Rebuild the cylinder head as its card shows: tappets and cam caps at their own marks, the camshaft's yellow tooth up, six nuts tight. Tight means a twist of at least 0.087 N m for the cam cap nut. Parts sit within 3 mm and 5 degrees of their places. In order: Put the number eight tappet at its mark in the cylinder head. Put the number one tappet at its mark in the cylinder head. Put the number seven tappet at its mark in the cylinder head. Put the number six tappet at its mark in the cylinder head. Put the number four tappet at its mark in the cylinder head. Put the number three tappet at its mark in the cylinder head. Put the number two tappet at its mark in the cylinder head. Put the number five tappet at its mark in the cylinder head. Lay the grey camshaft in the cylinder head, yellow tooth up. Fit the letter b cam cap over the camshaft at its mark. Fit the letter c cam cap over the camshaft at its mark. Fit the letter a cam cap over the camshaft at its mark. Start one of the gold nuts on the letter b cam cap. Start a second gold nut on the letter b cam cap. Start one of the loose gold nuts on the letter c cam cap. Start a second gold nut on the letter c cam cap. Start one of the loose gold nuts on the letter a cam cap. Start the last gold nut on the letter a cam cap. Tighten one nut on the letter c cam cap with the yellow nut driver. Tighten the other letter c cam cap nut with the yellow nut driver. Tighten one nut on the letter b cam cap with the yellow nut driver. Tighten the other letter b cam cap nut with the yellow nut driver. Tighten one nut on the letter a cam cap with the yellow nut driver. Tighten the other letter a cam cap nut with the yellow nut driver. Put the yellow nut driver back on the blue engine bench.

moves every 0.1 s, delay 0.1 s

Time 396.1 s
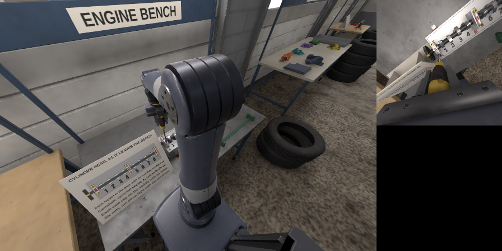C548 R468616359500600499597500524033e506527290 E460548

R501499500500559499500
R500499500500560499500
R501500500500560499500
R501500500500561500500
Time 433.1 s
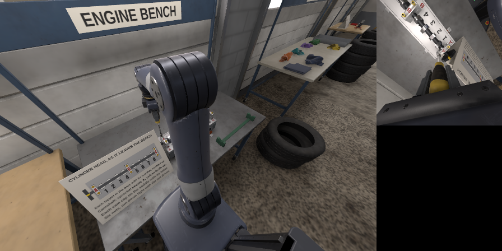C548 R459616369500600499506499400032e500529301 E460548

R500499500501560500500
R500499500501559500500
R500499500500547500500
R501499500500524501500
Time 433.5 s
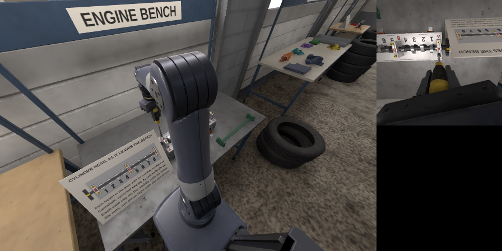C548 R459616369500600499430500428032e499529301 E460548

hold
R500499500501501500500
R500499500
hold
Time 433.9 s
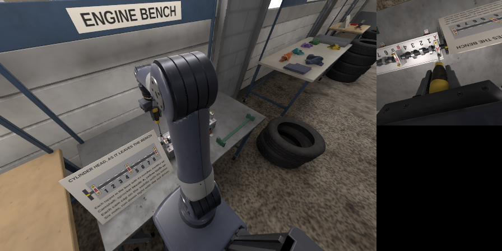C548 R459616369500600500426500432032e500529301 E460548

hold
R501499500500499500513
hold
hold
hold
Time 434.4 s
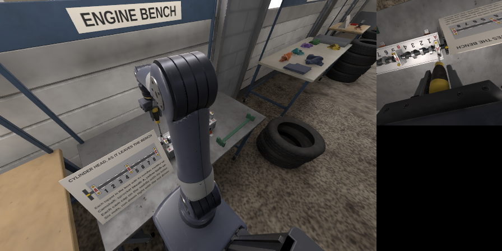C548 R459616369500600499427500432045e500529301 E460548

R500500500501487500500
R500500500501463501500
R501500499500446501500
R501500499500441500500
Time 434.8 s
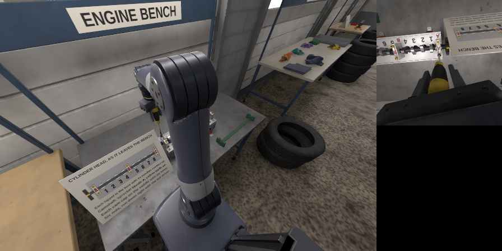C548 R459616370499600500456500410045e500529301 E460548

R501499500500440500500
R501499500500439500500
R501500500500440500500
R500500500501439500500
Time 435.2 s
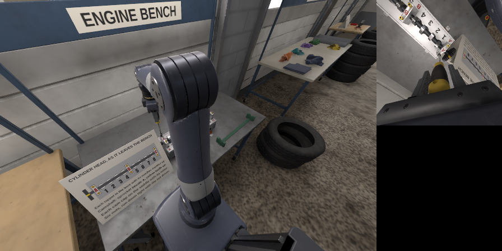C548 R459616370500600500542500409045e500529301 E460548

R500500500501440500500
R501499499500440500500
R501499499500441500500
R501500500500440500500
